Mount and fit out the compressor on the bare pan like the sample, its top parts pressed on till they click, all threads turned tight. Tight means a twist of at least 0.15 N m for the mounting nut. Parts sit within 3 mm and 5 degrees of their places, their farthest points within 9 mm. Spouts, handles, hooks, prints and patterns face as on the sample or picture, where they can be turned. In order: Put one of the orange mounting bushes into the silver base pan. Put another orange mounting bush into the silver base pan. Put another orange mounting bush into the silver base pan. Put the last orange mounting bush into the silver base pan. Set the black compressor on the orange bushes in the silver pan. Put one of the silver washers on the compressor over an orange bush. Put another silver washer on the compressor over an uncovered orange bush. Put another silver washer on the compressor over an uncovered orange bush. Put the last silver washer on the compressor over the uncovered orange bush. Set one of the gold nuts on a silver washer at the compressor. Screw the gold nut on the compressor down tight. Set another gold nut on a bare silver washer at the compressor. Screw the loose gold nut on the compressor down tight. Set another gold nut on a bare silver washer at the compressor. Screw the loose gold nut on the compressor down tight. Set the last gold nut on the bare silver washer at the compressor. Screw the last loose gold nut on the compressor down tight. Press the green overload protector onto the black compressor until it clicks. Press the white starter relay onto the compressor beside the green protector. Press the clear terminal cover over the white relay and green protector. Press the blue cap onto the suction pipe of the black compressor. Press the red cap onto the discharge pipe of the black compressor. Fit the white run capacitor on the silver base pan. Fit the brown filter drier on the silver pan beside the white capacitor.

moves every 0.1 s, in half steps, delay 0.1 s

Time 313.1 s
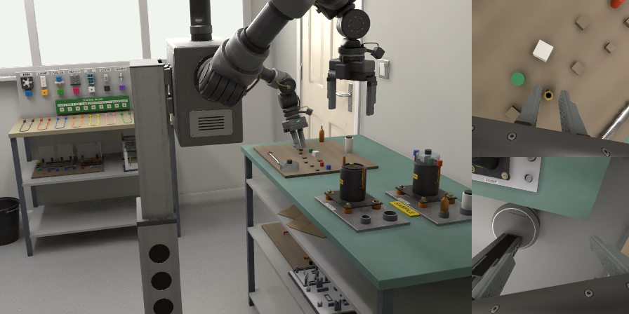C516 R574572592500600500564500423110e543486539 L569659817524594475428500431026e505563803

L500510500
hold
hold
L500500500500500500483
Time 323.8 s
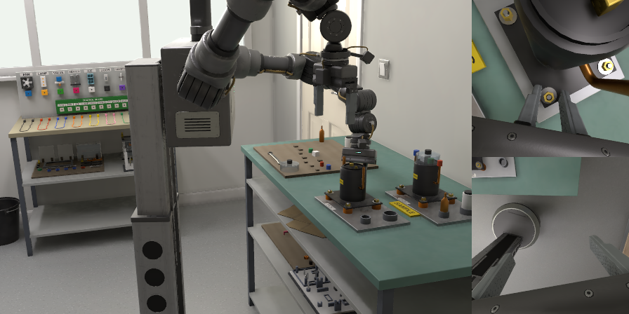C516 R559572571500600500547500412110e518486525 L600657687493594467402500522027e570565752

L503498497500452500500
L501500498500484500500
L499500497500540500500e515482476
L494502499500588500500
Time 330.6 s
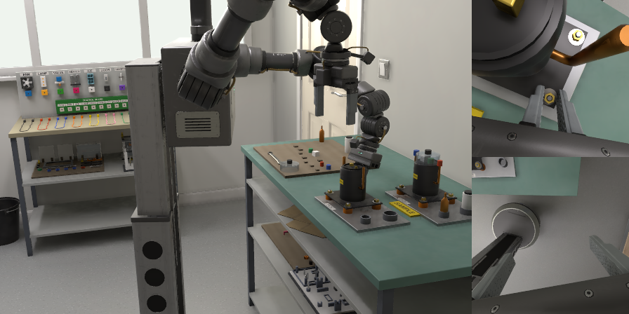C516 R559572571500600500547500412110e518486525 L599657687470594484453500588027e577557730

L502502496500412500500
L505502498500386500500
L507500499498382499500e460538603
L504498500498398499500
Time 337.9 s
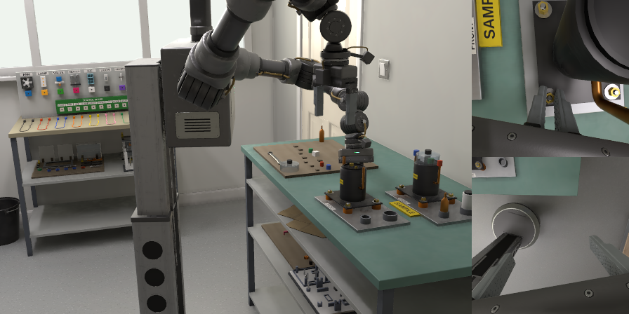C516 R559572571500600500547500412110e518486525 L601657686497594466400500509013e568568754

L492502503500616500500
L494502504502616501500
L494502504501604498500
L496502505501580498514
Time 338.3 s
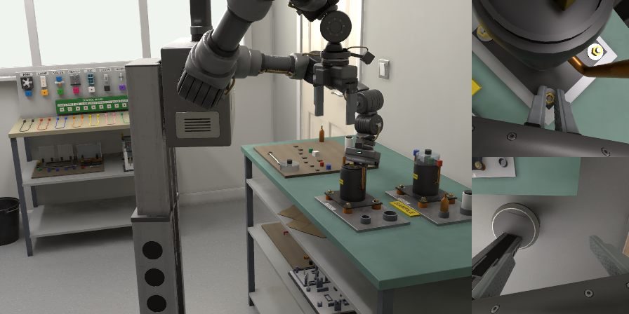C516 R559572570500600500547500412110e518486525 L600657687474594478435500576013e576561737

L498502504500550500500
L499502502500516500500
L501500498501460498500
L502500496501414498500e475520589
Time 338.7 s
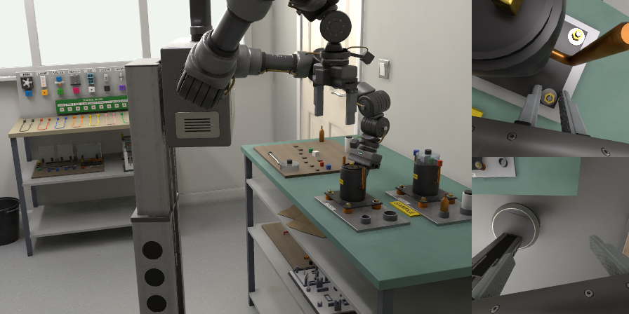C516 R559572570500600500547500412110e518486525 L599657686471594481445500584027e576560733

L503500499500386500500
L505498498498382499500
L505498498498396499500
L505498498498418499483
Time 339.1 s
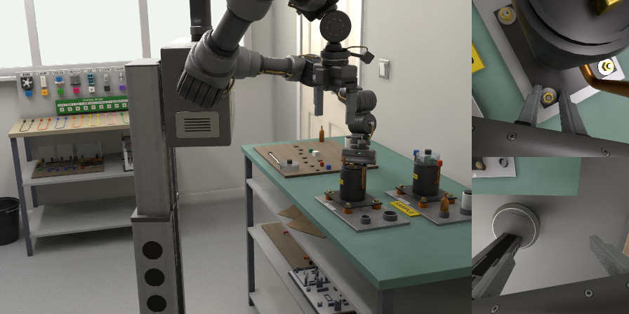C516 R559572571500600500547500412110e518486525 L600657686493594467402501522027e569567752

L503498497499452502500
L503500499499484502500
L498500499500540500500
L493502501500588500500e533468444
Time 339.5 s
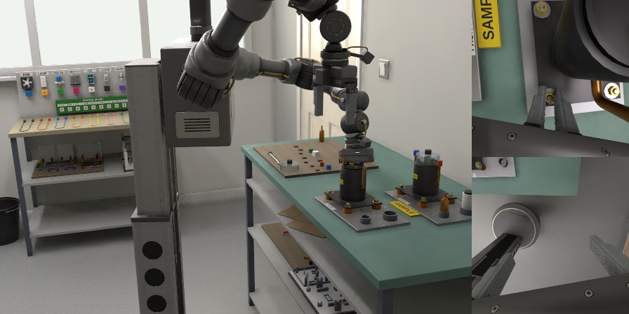C516 R559572571500600500547500412110e518486525 L601657686497594466401500511013e568568754

L492502503500614500500
L494502504500616500497
L494502504501602498497
L496502505501580498514
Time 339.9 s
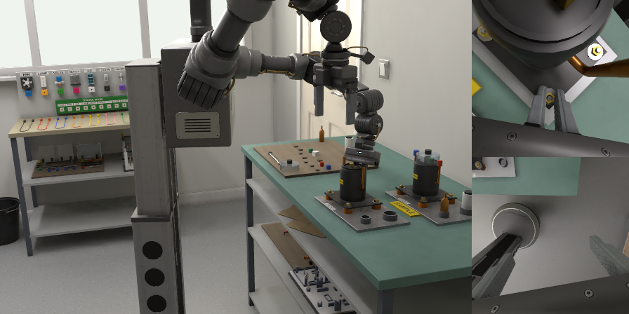C516 R559572570500600500547500412110e518486525 L600657687474594477435500576013e575561737

L497502503501550498500
L499502502501516498500
L501500498500460500500
L503500497500412500500e476524586
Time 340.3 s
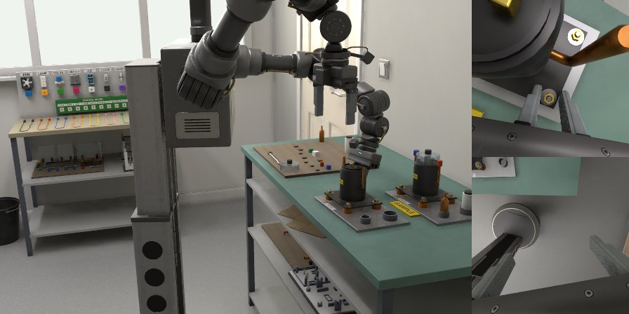C516 R559572570500600500547500412110e518486525 L599657686472594481445500584027e576560733

L504502500500386500500
L505500498500384500500
L505498498498396499500
L505496498498418499483
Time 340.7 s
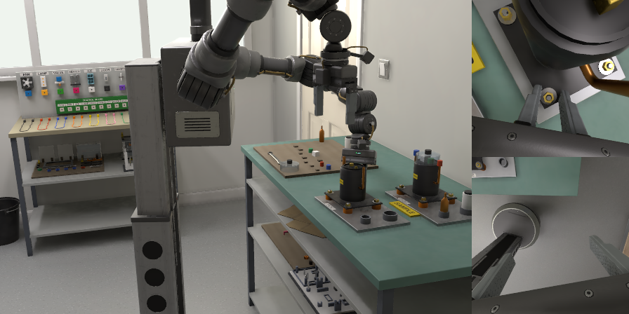C516 R559572571500600500547500412110e518486525 L600658686493594467403500522027e569567752

L503498497500450500500
L501500498499486502500
L498502499500540500500e517482475
L493502501500588500500
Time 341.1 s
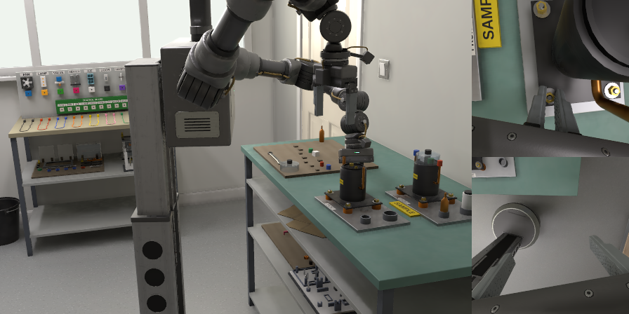C516 R559572571500600500547500412110e518486525 L601657686497594466401500510013e568568754

L493502501500614500500
L492502503500616500497
L494502504501602498497
L497502503501580498513
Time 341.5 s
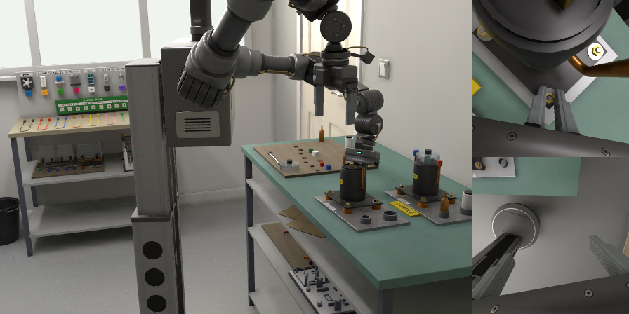C516 R559572570500600500547500412110e518486525 L600657687474594477435500576013e575561737

L497502503500550500500
L497502501500516500500
L501502498500462500500e491506537
L503500497500412500500
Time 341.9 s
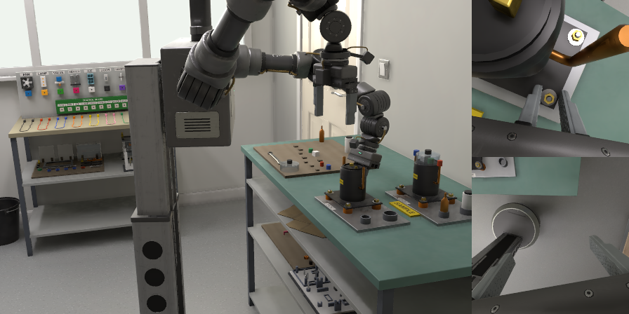C516 R559572570500600500547500412110e518486525 L599658686471594481445500584026e576560733

L504500500500386500500
L504498500500384500500
L505498498500396500500
L505498498500418500483
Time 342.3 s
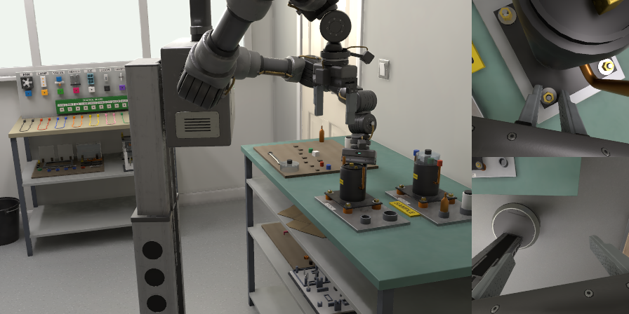C516 R559572571500600500547500412110e518486525 L600657686493594467402500522026e569568752

L503500497500450500500e484510528
L503500499500478500500
hold
hold
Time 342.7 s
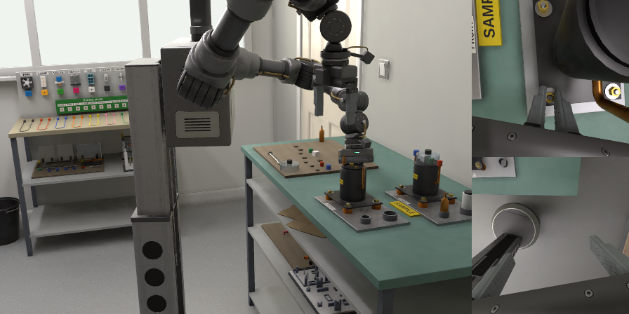C516 R559572571500600500547500412110e518486525 L601657686500594466400500500013e567569756

L498500499500500500500
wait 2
L496500498500546500500
L494500499500592500500
L493500501500618500500
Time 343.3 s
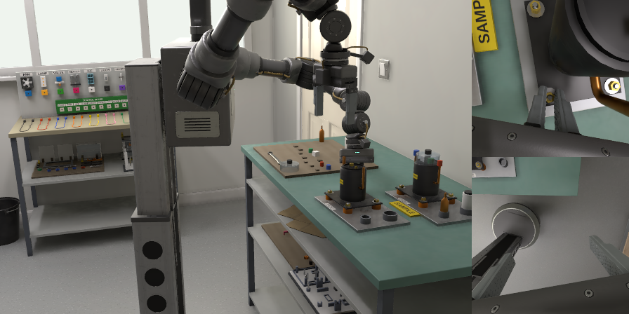C516 R559572571500600500547500412110e518486525 L600657686490594467404500529013e570567751

L493500501500616500500
L495500502500602500500e536460400
L495500502500582500514
L497500503501550498500
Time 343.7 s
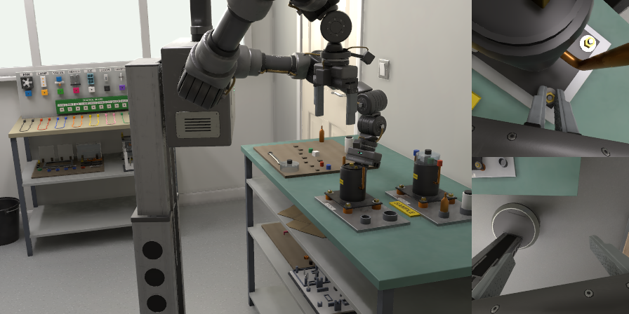C516 R559572571500600500547500412110e518486525 L600657687471594481446500584013e577560732

L497500501501514498500
L500502500500460500500
L502502496500412500500
L504502500500386500500
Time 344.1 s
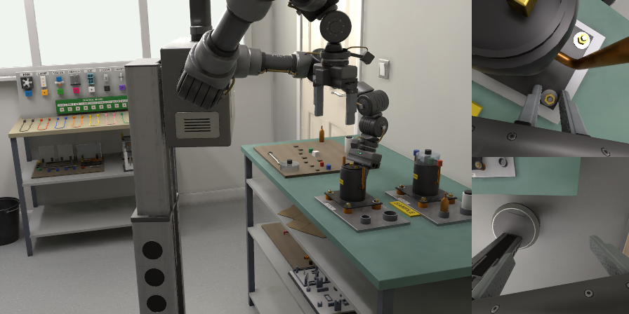C516 R559572570500600500547500412110e518486525 L599658686475594477431499572027e575562738

L507498499498384499500
L504498500498398499500
L503498497500418500483e471522553
L503498497500450500500
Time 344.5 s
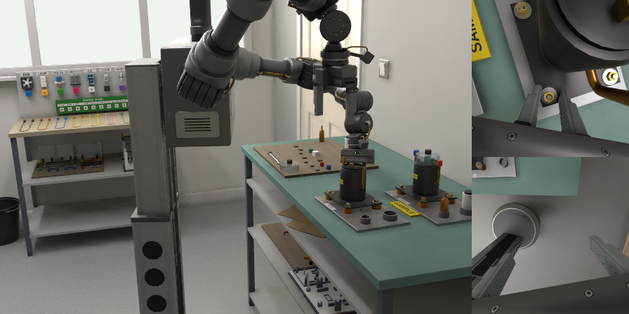C516 R559572571500600500547500412110e518486525 L600658686497594466400500510027e568569755

L502500496500484500500
L496502498499540502500
L494502499500588500500
L493502501500616500497
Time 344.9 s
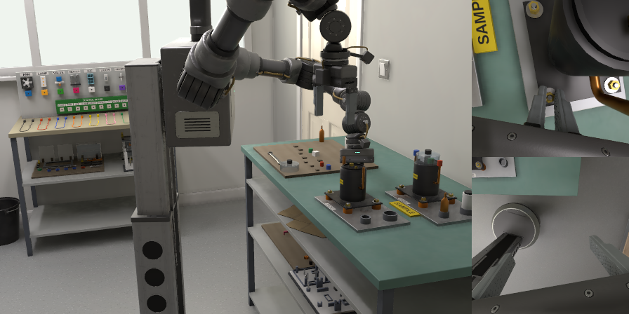C516 R559572571500600500547500412110e518486525 L600657686491594467404500528013e570567751

L493502501500616500497e543458401
L494502504500604500497
L495502502500582500514
L497502503500550500500
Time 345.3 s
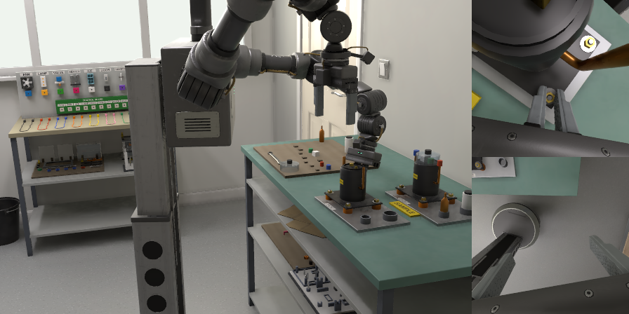C516 R559572570500600500547500412110e518486525 L600657687471594481445500584013e576560733

L497502501501516498500
L500500500501462498500
L502500496500414500500
L504500500500384500500
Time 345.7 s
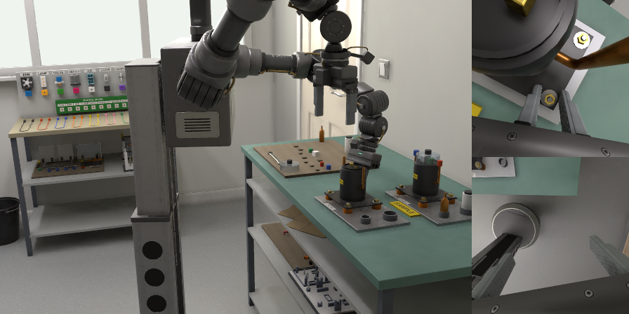C516 R559572570500600500547500412110e518486525 L599658686475594477431500572027e575562738

L506500501500382500500e456538603
L507498499498396499500
L504498495498418499483
L502498496500450500500
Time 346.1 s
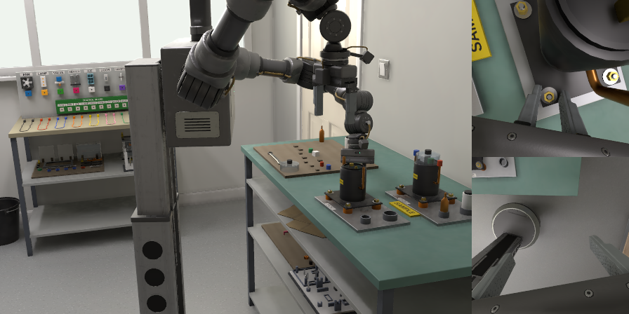C516 R559572571500600500547500412110e518486525 L600658686497594466400501510027e567569755

L501500498499484502500
L498502499499540502500
L495502502500588500500
L492502503500614500500e545458415
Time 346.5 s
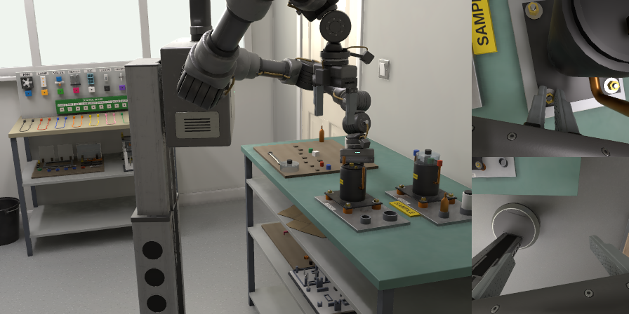C516 R559572571500600500547500412110e518486525 L600657686491594467404500527013e569568751

L494502504500618500497
L496502505501602498497
L498502506501582498514
L498502504501550498500
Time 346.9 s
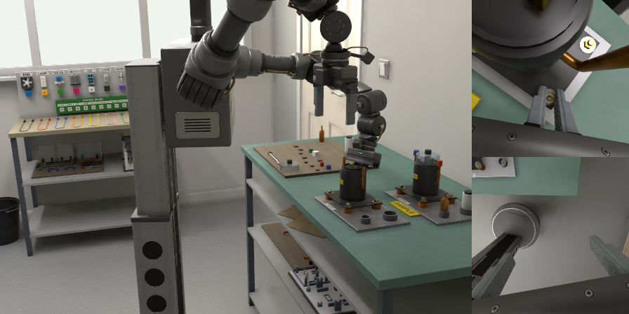C516 R559572570500600500547500412110e518486525 L599657687471594481445500584013e576561733

L499502502501516498500
L501500498500462500500
L502500496500414500500
L504500500500386500500
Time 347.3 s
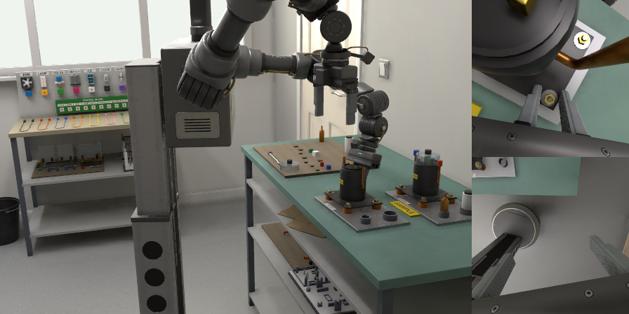C516 R559572570500600500547500412110e518486525 L599658686475594476431500572027e575563738

L504500500500384500500e457536601
L506498501500398500500
L505498498500418500483
L503500497500450500500
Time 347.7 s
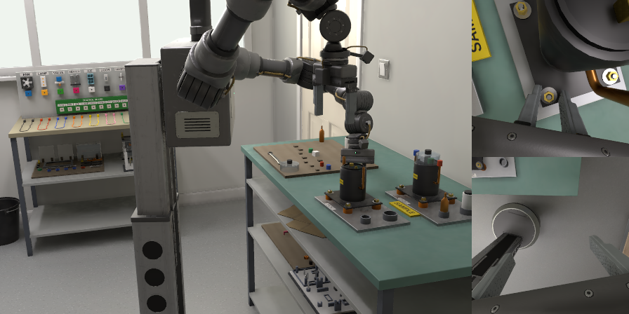C516 R559572571500600500547500412110e518486525 L600658686497594466400500510027e568569754

L502500496498478499500
L501500498498494499500
hold
hold
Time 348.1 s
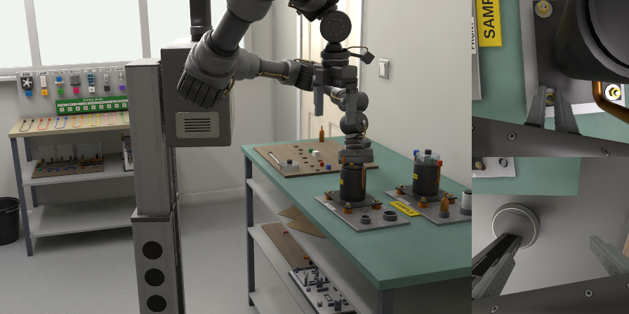C516 R559572571500600500547500412110e518486525 L601658686501594465400501499013e566570756

L499500502500500500497
L499500502502500501497
L499500502502500501497
L499500502500502500506
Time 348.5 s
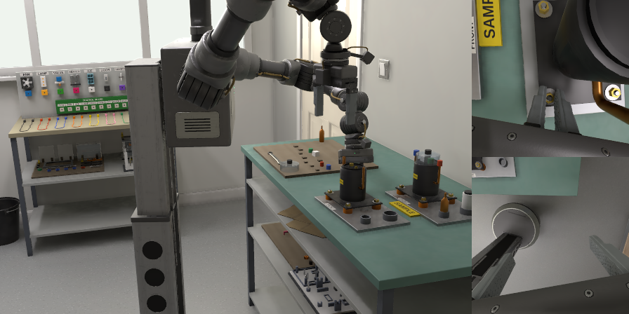C516 R559572570500600500547500412110e518486525 L601658686501594466400500499013e567570756

hold
L499500502500500500500
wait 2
L496500500500546500500
L493502501500592500500
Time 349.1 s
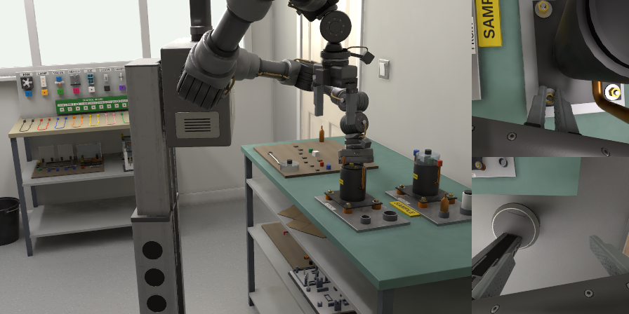C516 R559572571500600500547500412110e518486525 L601658686500594465400500501013e567570755

L492502503502618501500e544456412
L494502504503616499500
L494500504501602498500
L496500505501580498514
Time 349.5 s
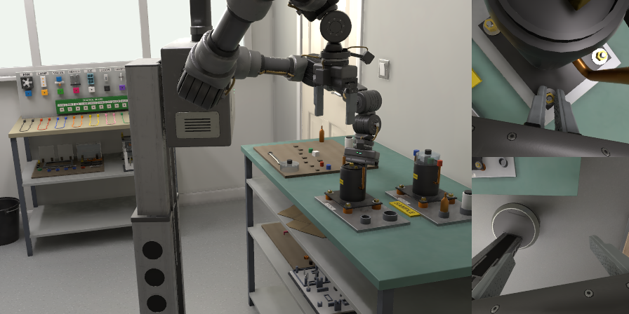C516 R559572570500600500547500412110e518486525 L600658686475594476430500571013e575562737

L498500504500550500500
L499500502500516500500
L501500498500460500500
L502502494501412498500
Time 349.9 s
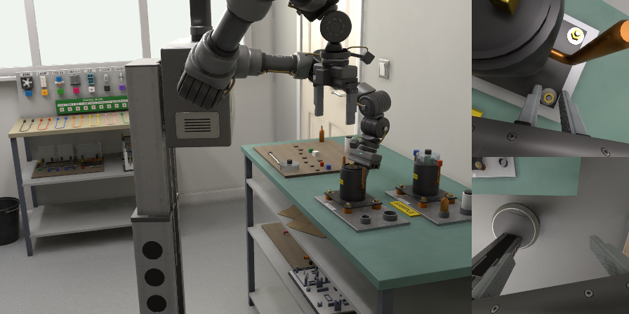C516 R559572571500600500547500412110e518486525 L599658687470594483451500587027e576561733

L503502497501384498500e460536613
L504498500498384499500
L504498500498396499500
L505498498498420499473
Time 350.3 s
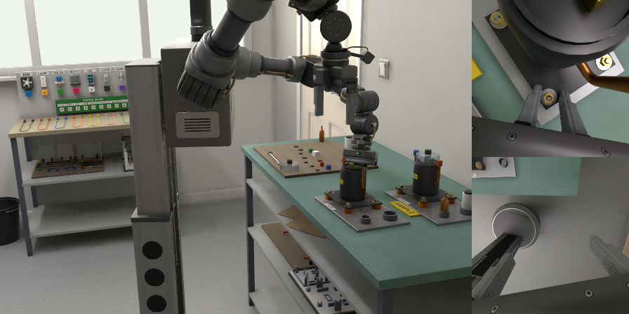C516 R559572571500600500547500412110e518486525 L600658687490594467405500530027e569568753

L503500497500450500500
L503500499499478502500
hold
hold
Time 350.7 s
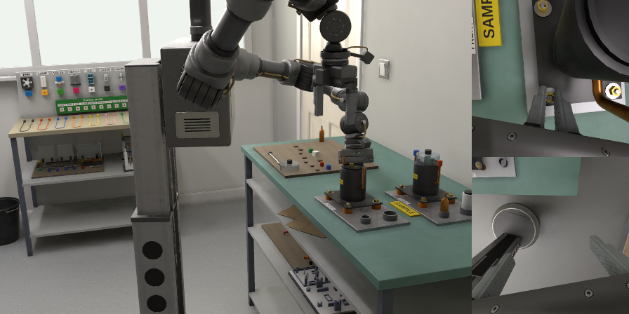C516 R559572570500600500547500412110e518486525 L601658686500594466400500500012e566571756

L499500497500500500500
hold
hold
L498500499500522500500
L496500498500544500500
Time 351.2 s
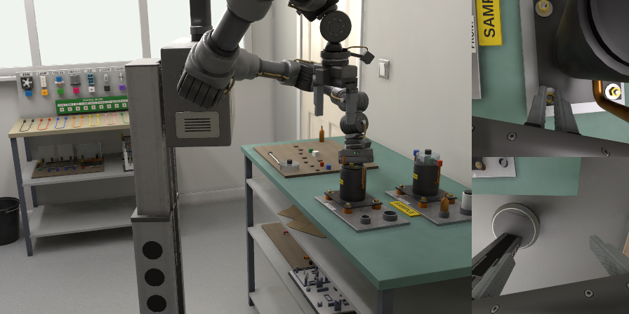C516 R559572571500600500547500412110e518486525 L601658686500594466400500500012e567570756

L496500498500554500500
L496500498500554500500e523476462
L496500500500550500500
L496500500500550500500
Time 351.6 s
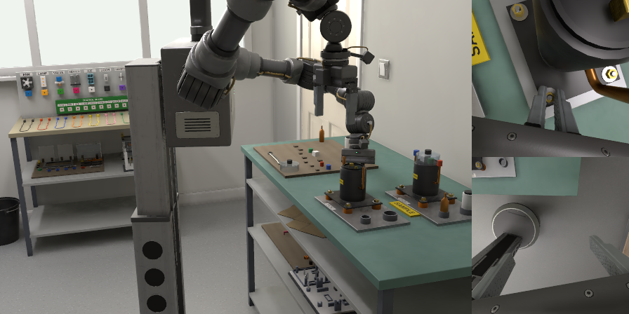C516 R559572571500600500547500412110e518486525 L600658686488594468407500535012e571566749

L496500500500552500500
L496500500500552500500
L496500500500550500500
L496500500500552500500
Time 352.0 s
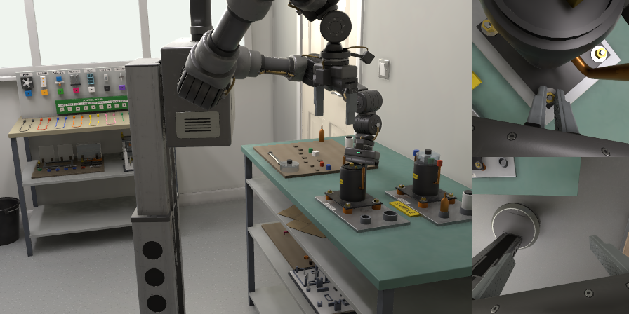C516 R559572571500600500547500412110e518486525 L600658687478594474424500565012e574563740

L496500500500552500500
L496500500501548498514
L496500500501532498500
L497500501500510500500
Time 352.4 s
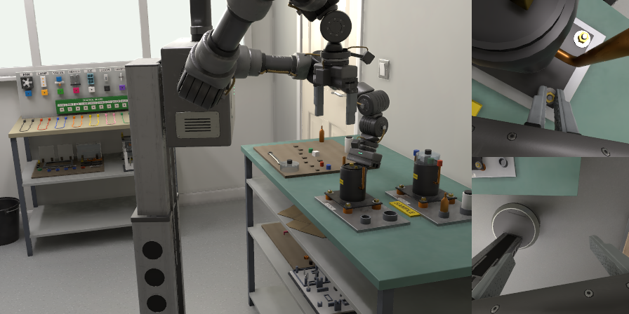C516 R559572571500600500547500412110e518486525 L600658687471594483450501587013e577560731

L500502500500460500500
L503502499500414500500
L504500500500386500500e462536608
L506498501500382500500
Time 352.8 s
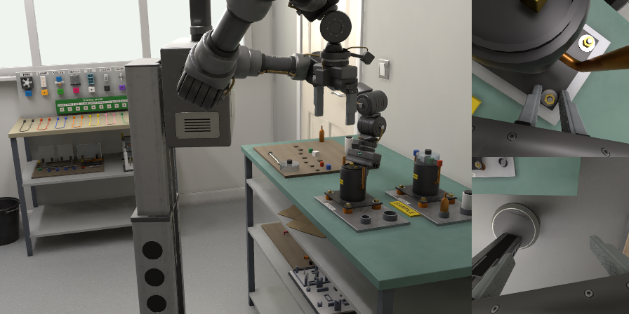C516 R559572570500600500547500412110e518486525 L600658686478594474424500565026e573565744

L505498498500396500500
L503500497499418502474
L504498495498450499500
L501500498500482500500
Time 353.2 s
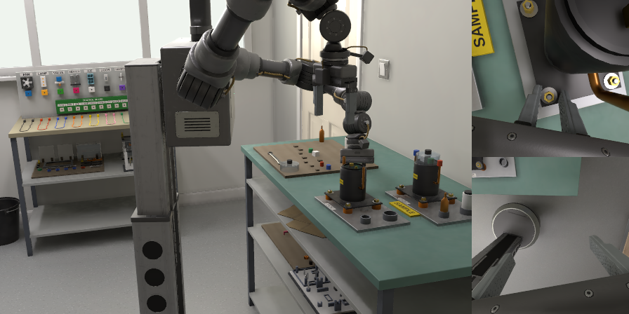C516 R559572571500600500547500412110e518486525 L600658686498594466400500505025e566571756

L500500500500516500500
L497502501499540502500
L496502500500552500500
L496502500500554500500e522478464
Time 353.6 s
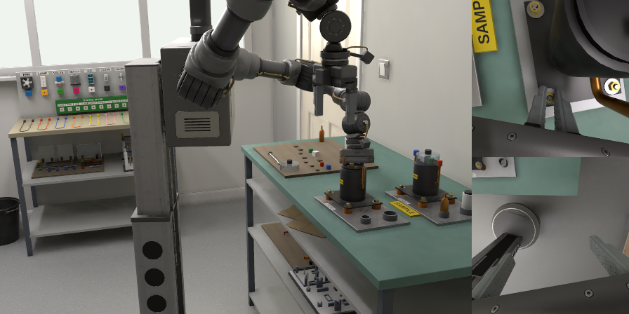C516 R559572571500600500547500412110e518486525 L600658686494594466402500517012e568569753

L497502501500554500500
L500500500500482500500
hold
hold
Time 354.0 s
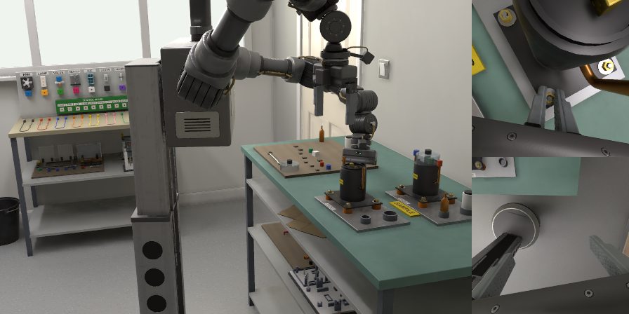C516 R559572570500600500547500412110e518486525 L600658686491594467404500526012e569569752

hold
L500500500
L500500500500504500500
L499500502502514501500
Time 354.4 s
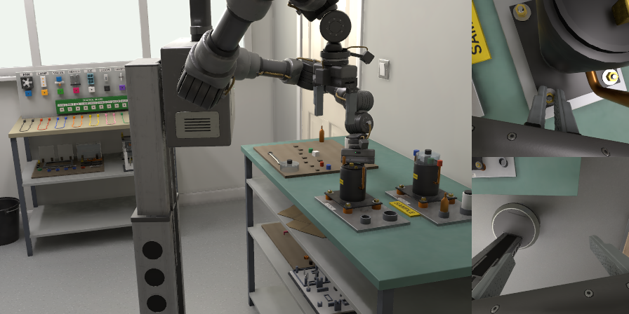C516 R559572570500600500547500412110e518486525 L600658686492594466403500524012e569569752

L499502502502518501500
hold
hold
hold
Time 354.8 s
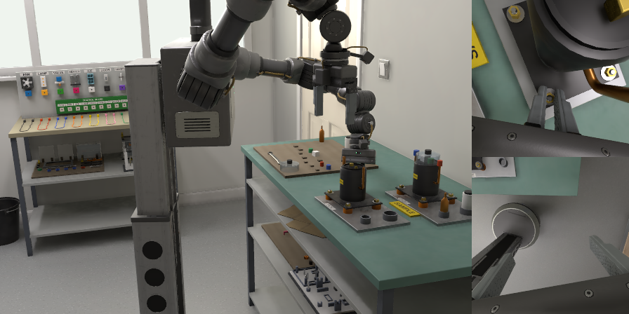C516 R559572570500600500547500412110e518486525 L600658686489594467405500531012e570568751

hold
L499502502500508500500
L499502502500514500500
L499502502500514500500
hold
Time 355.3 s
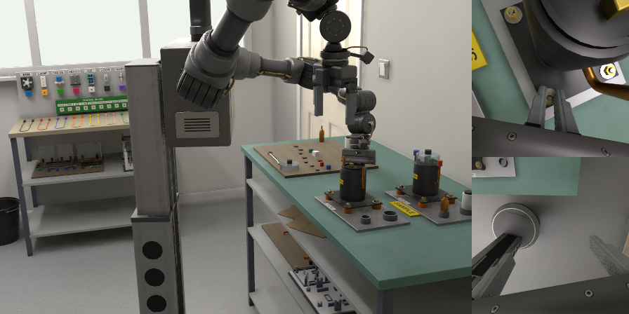C516 R559572571500600500547500412110e518486525 L600658686488594468407500536012e570568749

hold
L499502502502502501514
hold
hold
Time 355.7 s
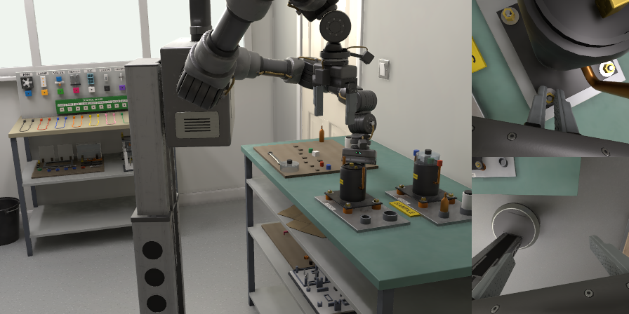C516 R559572571500600500547500412110e518486525 L600658686487594468407500537012e570568749

L499502502500502500500
hold
L500498500
L500494500
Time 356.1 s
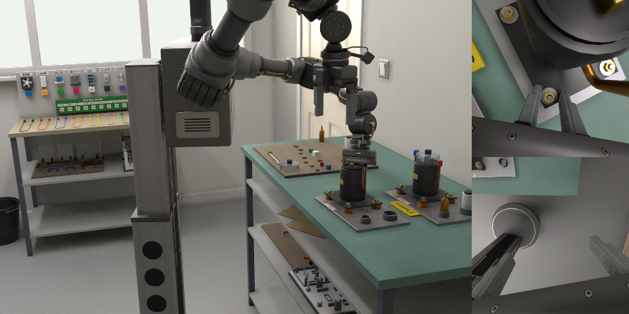C516 R559572571500600500547500412110e518486525 L600658686487594468407500538026e570568749

L500472500
L499450506500498500500
L495450537503490499500
L489468576507482499508
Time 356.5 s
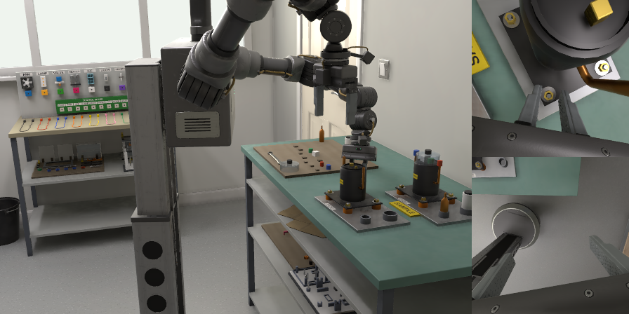C516 R559572571500600500547500412110e518486525 L600653687487594468407500537026e570565751

L485486607508474497500
L484496619508470497500
L482504623509470499500
L485504622509470499500
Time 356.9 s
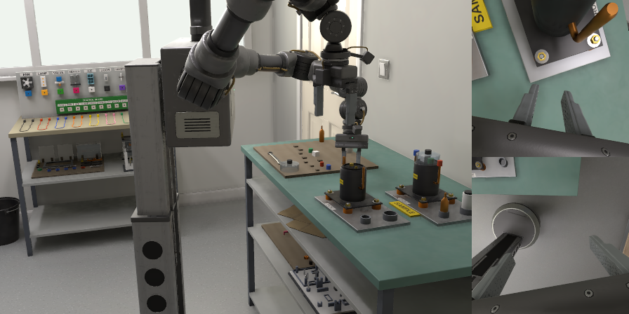C516 R559572571500600500547500412110e518486525 L597649708495596472402500519034e559562771

L486504618509470499500e442488569
L484504619509470499500e439486565
L483504621511470500500e443490556
L482506623511470500500e443490552
